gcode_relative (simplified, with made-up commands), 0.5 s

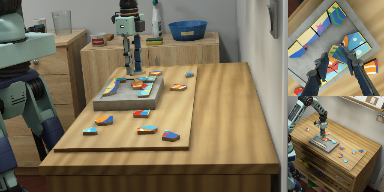R 457 201 111, 0 1 -100, -7 100 1, 39. Base. Camera 1510 -1037 491, -61 74 -29, 78 62 -7

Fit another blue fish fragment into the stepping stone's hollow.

G91 G1 X9.3 Y-130.5 Z-11.2 A-0.1 B-0.2 C-16.0 S29.2
